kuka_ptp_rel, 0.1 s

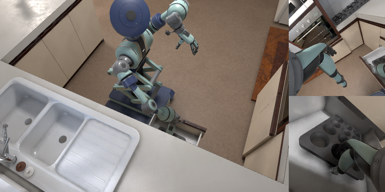R joints 58 24 -115 56 57 -70 150, 507 -312 319, 1 6 -100, -5 -100 -6, 51, tips 15 14 124, 24 80 125, 6 79 125, -10 40 65. L joints 137 11 -84 85 98 -99 75, 451 -40 1102, 0 0 -100, -100 0 0, 96, tips 15 12 123, 21 -106 124, 4 -106 125, -13 -107 122. Torso joints 150. Camera 675 -934 2034, -28 44 -85, 89 45 -7

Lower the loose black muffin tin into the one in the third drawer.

R: PTP_REL {A1 -0.01, A2 -0.02, A3 0.00, A4 -0.05, A5 0.01, A6 0.01, A7 -0.02}
R: GRIP(47.9)
